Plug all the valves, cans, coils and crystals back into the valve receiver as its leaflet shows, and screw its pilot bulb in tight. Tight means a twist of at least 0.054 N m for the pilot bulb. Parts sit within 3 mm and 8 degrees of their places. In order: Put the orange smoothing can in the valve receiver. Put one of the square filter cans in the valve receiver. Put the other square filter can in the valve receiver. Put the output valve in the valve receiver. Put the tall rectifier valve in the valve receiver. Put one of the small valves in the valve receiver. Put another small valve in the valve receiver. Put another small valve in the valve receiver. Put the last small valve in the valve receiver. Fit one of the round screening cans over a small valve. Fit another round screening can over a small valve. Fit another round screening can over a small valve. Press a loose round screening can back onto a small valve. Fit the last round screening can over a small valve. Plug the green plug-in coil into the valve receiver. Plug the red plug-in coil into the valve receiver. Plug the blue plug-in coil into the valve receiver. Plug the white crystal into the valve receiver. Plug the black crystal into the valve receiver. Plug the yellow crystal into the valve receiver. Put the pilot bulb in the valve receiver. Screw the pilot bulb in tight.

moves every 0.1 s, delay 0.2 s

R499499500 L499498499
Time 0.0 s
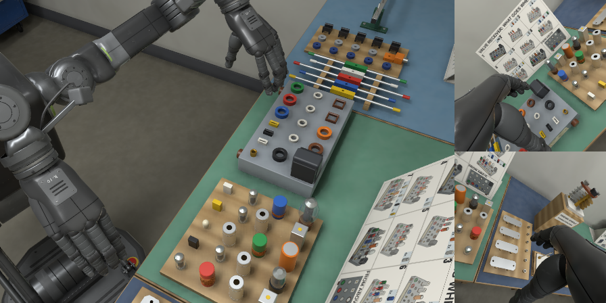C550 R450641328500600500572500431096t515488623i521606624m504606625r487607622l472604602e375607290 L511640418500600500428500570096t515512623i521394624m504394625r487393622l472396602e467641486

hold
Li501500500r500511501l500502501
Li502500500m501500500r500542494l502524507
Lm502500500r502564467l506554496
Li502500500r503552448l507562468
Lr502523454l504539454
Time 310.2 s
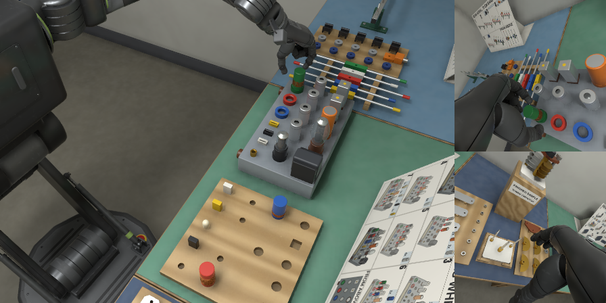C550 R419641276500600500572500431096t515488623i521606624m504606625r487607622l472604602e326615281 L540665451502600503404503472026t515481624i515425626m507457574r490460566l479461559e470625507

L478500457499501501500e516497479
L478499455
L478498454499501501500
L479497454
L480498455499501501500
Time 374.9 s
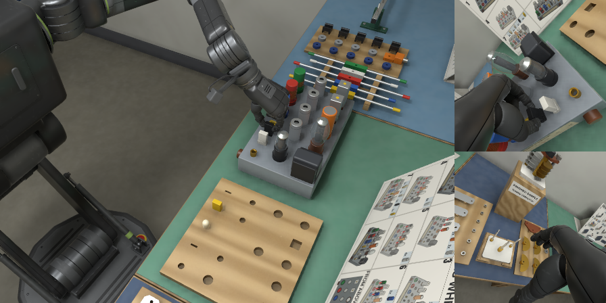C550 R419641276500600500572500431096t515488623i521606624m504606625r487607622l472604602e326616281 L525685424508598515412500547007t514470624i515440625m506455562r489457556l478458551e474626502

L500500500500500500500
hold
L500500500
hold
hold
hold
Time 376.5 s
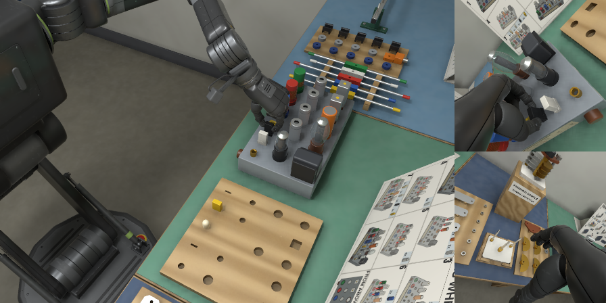C550 R419641276500600500572500431096t515488623i521606624m504606625r487607622l472604602e326616281 L525684424508598516412500547007t516469624i518439626m506455562r489457556l478458551e474626502

hold
L499499499
hold
L499498500
hold
hold
L499498499
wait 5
Lt502489497i500510497
Lt500501500i500501500
Li500499500
Lt500502500i501499500
Lt500501500i500498500
Lt500502500i500498500
Lt500504500i499495499m500501504r500501504l500501503
L500499501i498496499m500502507
Lt500501500m500501508r500502507l501502506
Li498499500m500501507l500501504
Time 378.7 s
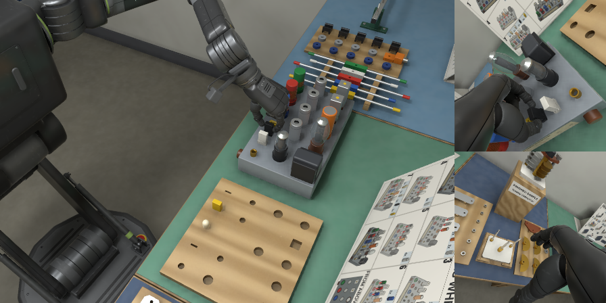C550 R419641276500600500572500431096t515488623i521606624m504606625r487607622l472604602e326616281 L525684424508598515412500547015t516474624i517434626m506455564r490458558l478459552e474626502

Lm500500502r500500504l500500503
Lt499500500m500500502r500500502l500500502
L500497500m500500502r500500502
L500494500
L499489500m500500502r500500502l501500501
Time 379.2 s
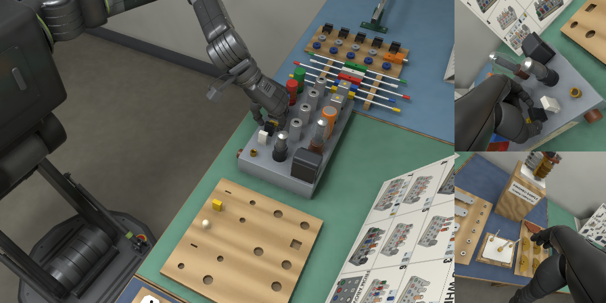C550 R419641276500600500572500431096t515488623i521606624m504606625r487607622l472604602e326616281 L525684424508598516412500547015t515475624i515432625m506457572r490459564l478460558e474626502

L498485501
L496482501
L495483502l500501501
L495488502
L497494502
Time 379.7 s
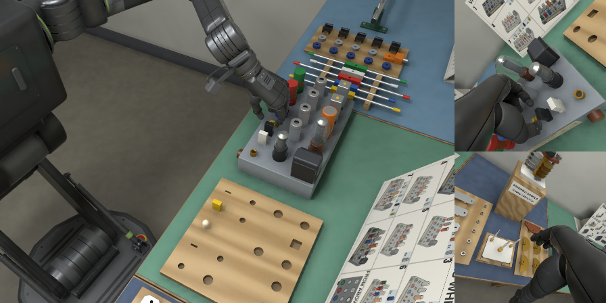C550 R419641276500600500572500431096t515488623i521606624m504606625r487607622l472604602e326616281 L524677425508598515412500547015t515475624i515432625m506457574r490459566l479461559e473625503

hold
hold
hold
L495499494t500501500i500499500
L490499488501500500500
L484499481502500499500
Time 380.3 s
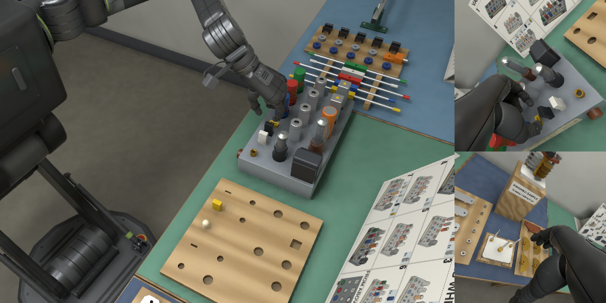C550 R419641276500600500572500431096t515488623i521606624m504606625r487607622l472604602e326616281 L523676425508598515412500547016t515475624i515431625m506457574r490459566l479461560e473624503

L482499478503500498500t500501500
L479500473503500498500
L478500470503500498500e517497471
L476501465504500498500e520496462
L476500462506500497500e521497454
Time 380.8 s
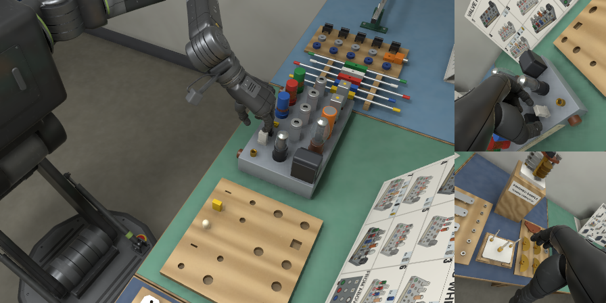C550 R419641276500600500572500431096t515488623i521606624m504606625r487607622l472604602e326616281 L514676413510598520412500547017t515476624i515431625m506457574r490459566l479461560e479624494

L475502459507500496500e521498445
L475502457508500496500e519498439
L476505457508500496500e515499436
L477505458508500496500e509500436
L480504461509500495500e504500438
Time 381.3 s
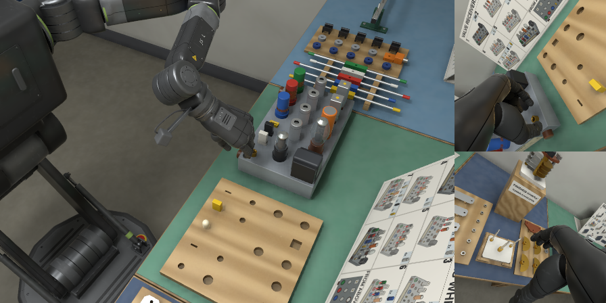C550 R419641276500600500572500431096t515488623i521606624m504606625r487607622l472604602e327616281 L502677394516594531412500547017t515476624i515431625m506457574r490459566l479461560e489623467

L482506467509500495500e500501443
L485511473506500497500
L488514478
L492516485
L494518492
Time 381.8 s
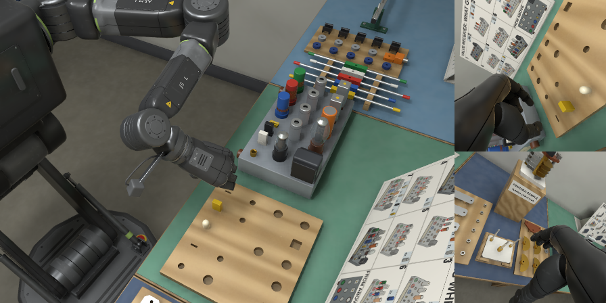C550 R419641275500600500572500431096t515488623i521606624m504606625r487607622l472604602e326615281 L494681377521588541412499547017t515476624i515431625m506457574r490459566l479461560e489625443

L497515498
L498512500
L500506501
hold
hold
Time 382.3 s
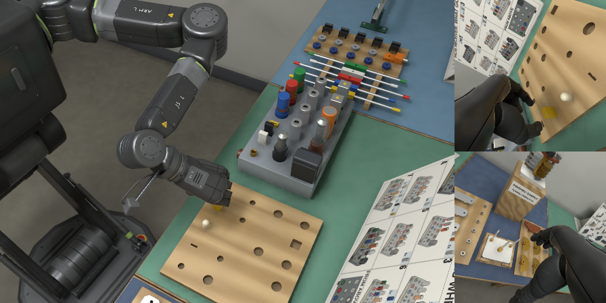C550 R419641276500600500572500431096t515488623i521606624m504606625r487607622l472604602e326615281 L493688375521589541412499547017t515476624i515431625m506457574r490459566l479461560e489629439

hold
hold
L500499502
L500499503
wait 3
L500504501
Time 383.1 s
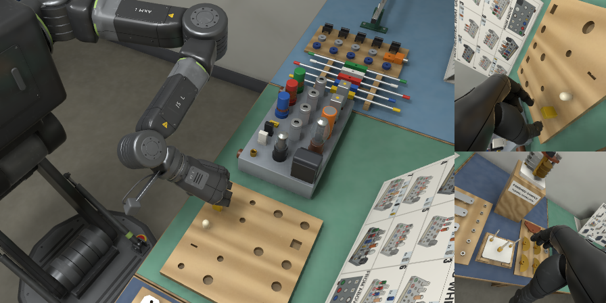C550 R419641275500600500572500431096t515488623i521606624m504606625r487607622l472604602e326615281 L493688375521589541412499547017t515476624i515431625m506457574r490459566l479461560e489629440

L500509500
L500514500
L500515501
L500514502
L499511501e499503497
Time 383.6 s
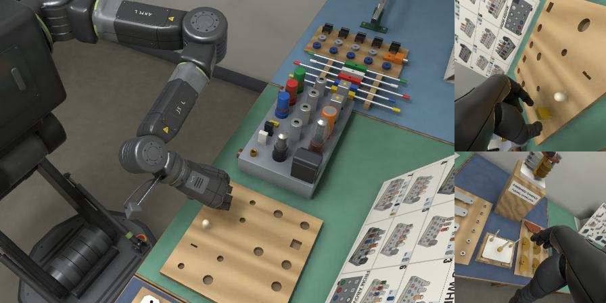C550 R419641275500600500572500431096t515488623i521606624m504606625r487607622l472604602e326615281 L493693375521589541412499547017t515476624i515431625m506457574r490459566l479461560e488632439

L499506501
hold
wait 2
L501499502t500497500i499503500
Lt500495500i500505500
L501499502t500495500i500505500
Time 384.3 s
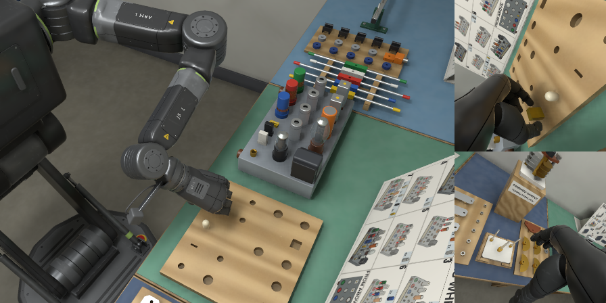C550 R419641275500600500572500431096t515488623i521606624m504606625r487607622l472604602e326615281 L493696375521589541412499547017t515476624i515431625m506457574r490459566l479461560e488633439

Lt500495500i500506500
Lt500496500i500506500
L500499501t500496500i500506500
Lt501496499i501505498
Lt501488496i502512495m500500498r500500497l500499498
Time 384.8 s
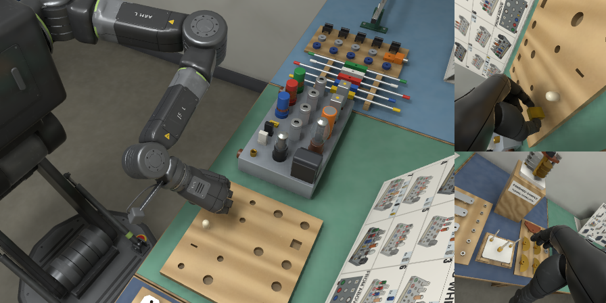C550 R419641275500600500572500431096t515488623i521606624m504606625r487607622l472604602e326615281 L493696375521589541412499547009t515470625i515437626m506457574r490459566l479461560e488633439

Lt502481493i503518492m500500497l501500497
Lt502480493i503518493
Lt502480493m500500497r500500497l501499497
Li503518494m500500497l501500497
Lm500500497r500500497
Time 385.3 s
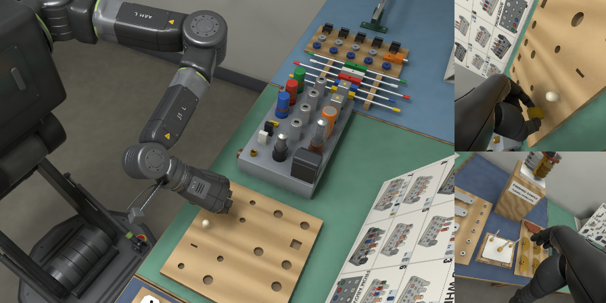C550 R419641275500600500572500431096t515488623i521606624m504606625r487607622l472604602e326615281 L494696375521589541412499547006t515469624i515439625m507457571r490460563l479461557e488633439

Lm500500497r500500497l500500498
hold
L500498501t501482494i503520493m500500497r500499497l500499498
L500495501
L500492502m500500497r500499498l500499498
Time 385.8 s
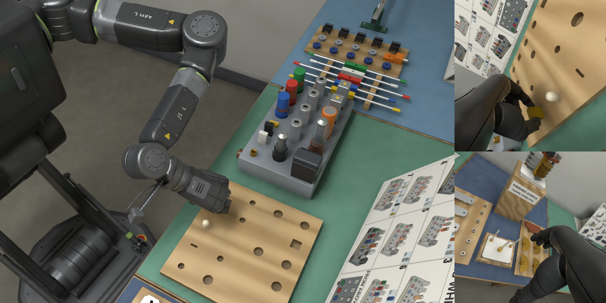C550 R419641275500600500572500431096t515488623i521606624m504606625r487607622l472604602e326615281 L494696375521589541412499547006t515468624i515438625m507456567r490459559l479460553e488633439

L500489502
L500486502
L500482502t502482494m500499498r500499499l500499499
L500479502
L501477504
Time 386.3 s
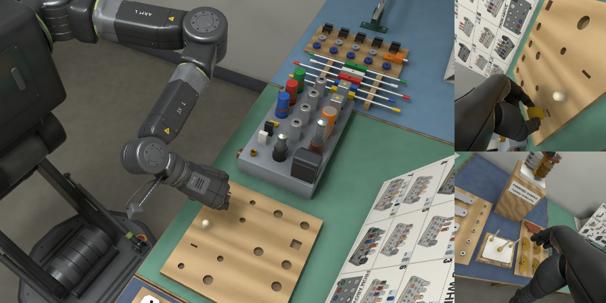C550 R419641275500600500572500431096t515488623i521606624m504606625r487607622l472604602e326615281 L494691376521589541412499547006t515469624i515438626m507456564r490458557l478459551e489630440

L503476508
L506476514
L510479521e503485522
L514484528
L517489534
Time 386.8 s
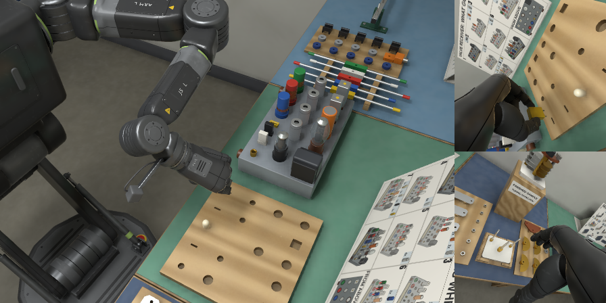C550 R419641275500600500572500431096t515488623i521606624m504606625r487607622l472604602e326615281 L496680380521589541412500547007t515469624i515438626m507455562r490458556l478458551e490624446

L518491537
L519492539
L519492539e495494543
L519492539e492494542
L519493538e490496540
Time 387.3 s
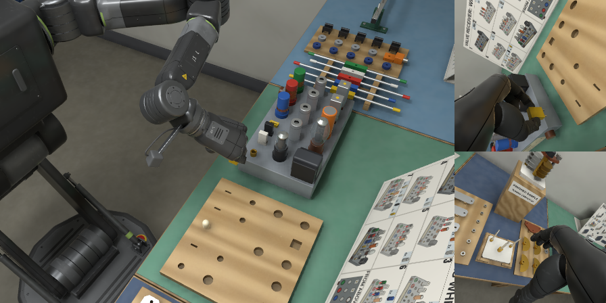C550 R419641276500600500572500431096t515488623i521606624m504606625r487607622l472604602e327616281 L505676398521589541412500547007t515469624i515438626m507455562r490458556l478458551e489622466

L521493538e488498541
Re501504500 L522497539e487501540
L523496536e486501537
Re501503499 L522497533e487502532
L522496529500500499500e487500527
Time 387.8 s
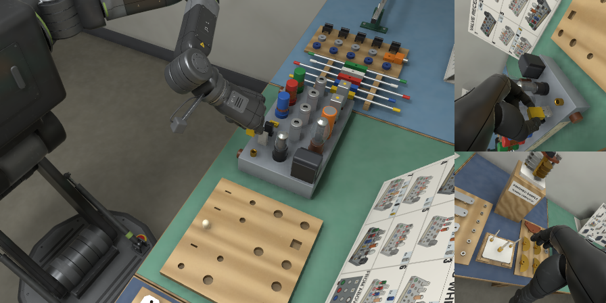C550 R419641276500600500572500431096t515488623i521606624m504606625r487607622l472604602e326615281 L515674416521589541412499547007t515469624i515438626m507455562r490458556l478458551e483621486

L521501527
L520499524
L518501523
L514504518
L511509512
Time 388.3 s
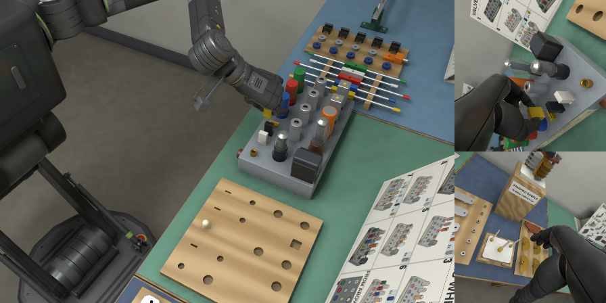C550 R419641276500600500572500431096t515488623i521606624m504606625r487607622l472604602e326615281 L525673428522589541412500547007t515469624i515438626m507455562r490458556l478458551e478622497

L506513506
L503514503
L501512501
L500509500
L500506500
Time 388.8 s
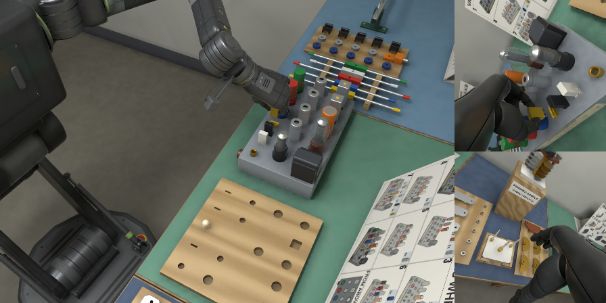C550 R419641276500600500572500431096t515488623i521606624m504606625r487607622l472604602e326615281 L529679432522588541412500547007t515469624i515438626m507455562r490458556l478458551e476624499

hold
hold
L499499500
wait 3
L500499499
hold
hold
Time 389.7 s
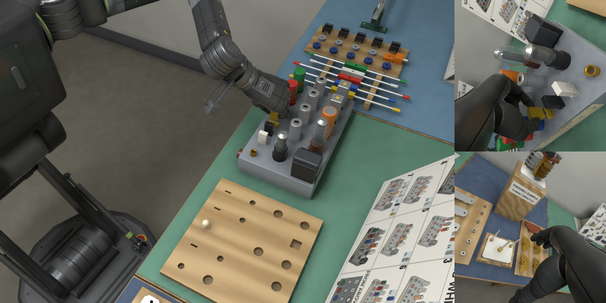C550 R419641276500600500572500431096t515488623i521606624m504606625r487607622l472604602e326615281 L529681432522589541412500547007t515469624i515438626m507455562r490458556l478458551e477624498

hold
L499500500500500499500
L499500500500500498500
L499501500500499497500
L499501500
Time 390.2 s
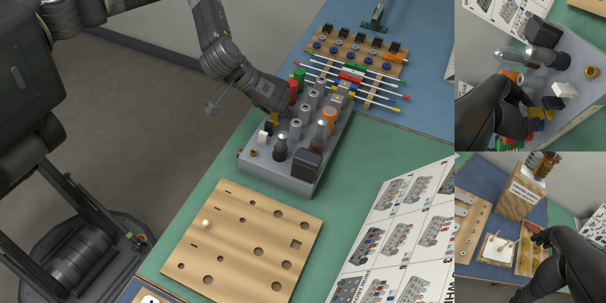C550 R419641276500600500572500431096t515488623i521606624m504606625r487607622l472604602e326615281 L529681431523588541412501547007t515469624i515438626m507455562r490458556l478458551e477624498

L499502500500499498500
L499502500500500499500
L499502501
L500502501
hold
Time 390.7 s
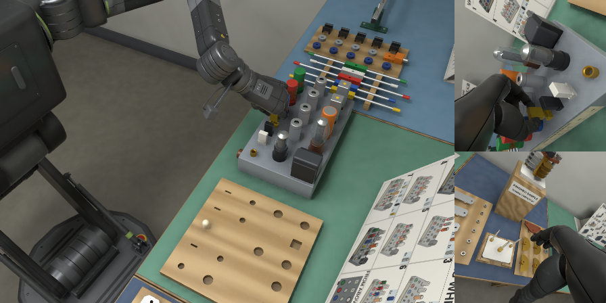C550 R419641276500600500572500431096t515488623i521606624m504606625r487607622l472604602e326615281 L528682431525588541411503546007t515469624i515438626m507455562r490458556l478458551e477625498

L500501500
L500501500
L500502500
L500502500
L500502500
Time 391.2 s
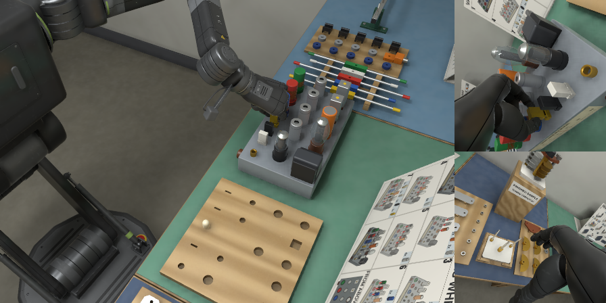C550 R419641276500600500572500431096t515488623i521606624m504606625r487607622l472604602e326615281 L529683431525588541411503546007t515469624i515438626m507455562r490458556l478458551e477625498

L499502500
L499502501
L499502501
L500503501
L500504501
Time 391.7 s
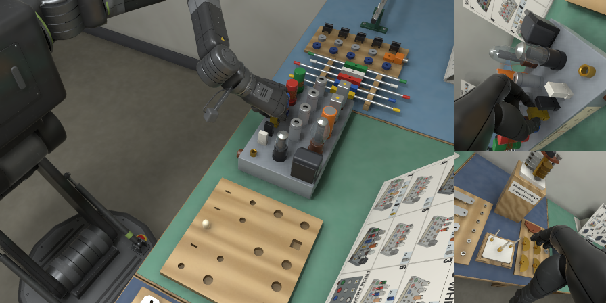C550 R419641276500600500572500431096t515488623i521606624m504606625r487607622l472604602e326615281 L529684431525588541411503546007t515468624i515438626m507455562r490458556l478458551e477626498

hold
L499504500t504482494i504520492r500499499
L500505501
L500506501
L500500500500500500500
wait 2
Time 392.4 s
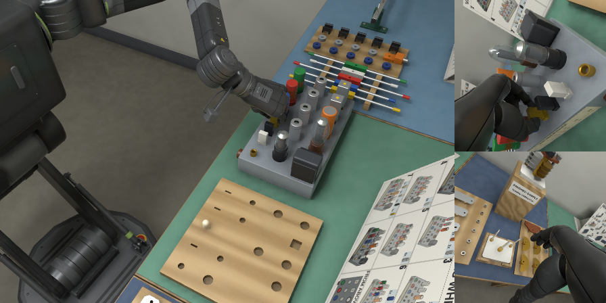C550 R419641276500600500572500431096t515488623i521606624m504606625r487607622l472604602e326615281 L529685432525588541411504546007t515468624i517439625m507455562r490457556l478458550e477626498

hold
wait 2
L499500500500501501500
L499499500
L499498500
hold
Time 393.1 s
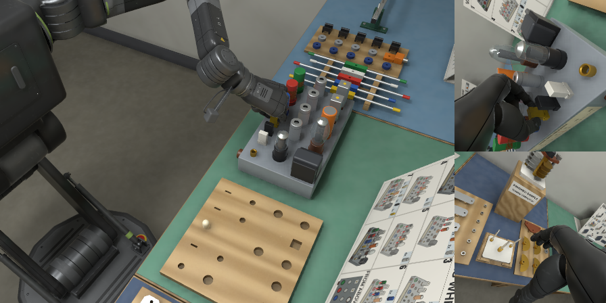C550 R419641276500600500572500431096t515488623i521606624m504606625r487607622l472604602e326615281 L529684432525588541411504546007t516469624i517439625m507455562r490457556l478458550e477626498

L499498500
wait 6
Lt501491498i500510497
Lt499500500i500501500
Lt500501500i500499500
Lt500501500i501499500
Lt500502500i500499500
Lt500503500i500498500
hold
Lt500501500
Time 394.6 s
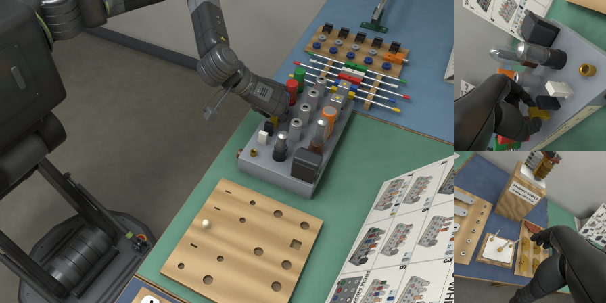C550 R419641276500600500572500431096t515488623i521606624m504606625r487607622l472604602e326615281 L529684432525588541412503547011t516471624i517436626m507455562r490457556l478458550e477626498

Li499498500m500501505r500501502l500501501
Lt500501500m500501506r500502506l500502505
Lm499499507r500501505l500502504
Lm499500506r500501503l501501506
L500497500i499500499m500500505r500502504
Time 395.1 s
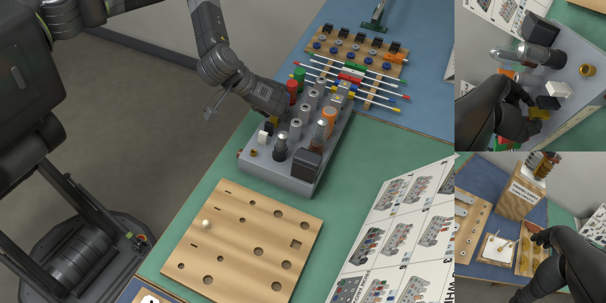C550 R419641276500600500572500431096t515488623i521606624m504606625r487607622l472604602e326615281 L529684432525588541412503547014t516474624i516433626m507456568r490459560l478460554e477626498

L499494500t499500500m500501504l501500504
L498489500m500500502l500500502
L497485501r500500502
L496482501m500500501l500500501
L494483501r500499501
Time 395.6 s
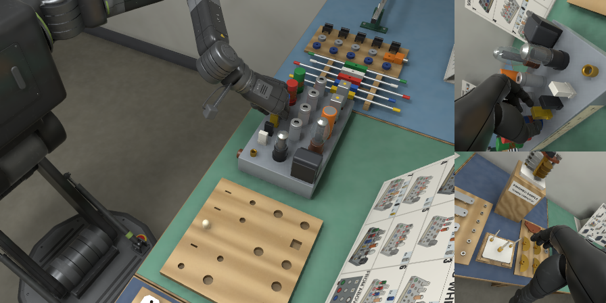C550 R419641276500600500572500431096t515488623i521606624m504606625r487607622l472604602e326615281 L528681432525588541412503547014t515474624i515433625m506457574r490461564l479461559e476625499

L494487501r500499501
hold
hold
hold
L496499494499498501500i500499500
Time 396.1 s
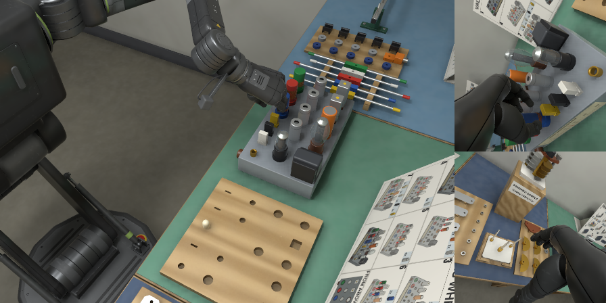C550 R419641276500600500572500431096t515488623i521606624m504606625r487607622l472604602e326615281 L526676432525588541412503547014t515474624i515433625m506457574r490460566l479461560e476624500

L491498488498496502500t501496499i501503499m500500499r500500499l500500499
L487498481496494502500t501500500i500501500m500499500r499500500l500501500
L484498477495493502500t500496499i500503499
L481497472494492503500t501491498i501508498m500500498r500500498l500500498e514497474
L478496468494491504500t501485496i502514496m500500497r500500497l501500497
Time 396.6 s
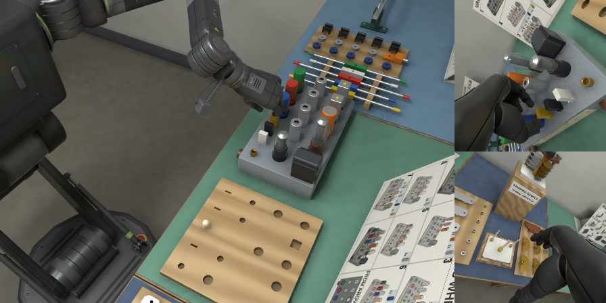C550 R419641276500600500572500431096t515488623i521606624m504606625r487607622l472604602e326615281 L522675425520590538408503540012t515472624i515434625m506456574r490460566l479461560e479624494

L475497464494491504500t501488497m500500497
L475498462494490504500t499509502i498492502m500500502r500500502l500500502
L477500464494490503500i498487504m500500502r500500502l500500502
L481499469494488502500m500500502r500500502
L485500474493487501500m500500501r500500501l500500501
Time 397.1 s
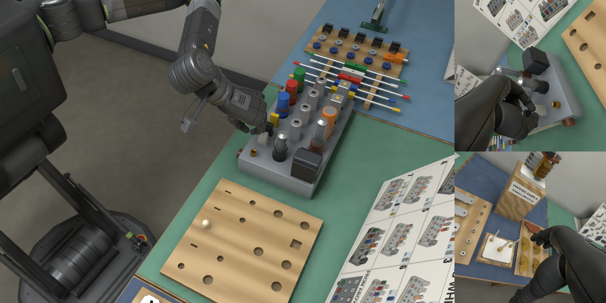C550 R419641276500600500572500431096t515488623i521606624m504606625r487607622l472604602e327616281 L510675408509595531403501525007t515469623i516437624m507456573r490460565l479461559e486624478

L488501477493486500500e506502471
L488503477494486499500e505501470
L486502475494486499500e504497467
L485503472494486499500e503492465
L485502471493486499500e501485462
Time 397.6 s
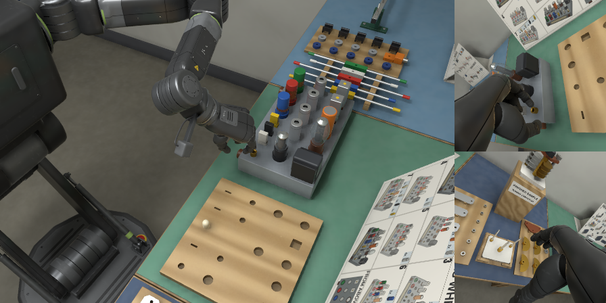C550 R419641276500600500572500431096t515488623i521606624m504606625r487607622l472604602e326615281 L503676394503597522400503502014t515474624i515433625m507456574r490460566l478461560e489624462

L485503471493486499500e500482463
L485503471493486499500e498482463
L485502471494486500500e495482461
L485500471494486500500e493481463
L487501477494486499500e492484468
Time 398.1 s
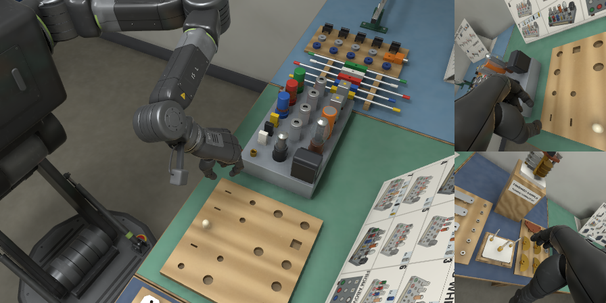C550 R419641275500600500572500431096t515488623i521606624m504606625r487607622l472604602e326616281 L496678379500599511403503478014t515474624i515433625m507456574r490460566l478461560e489617443

Re500501500 L490502483493486499500e493487476
L493501488493487499500e494487482
L493505490495489500500e495492483
L493508486497494500500e494497481
L491517484499498500500
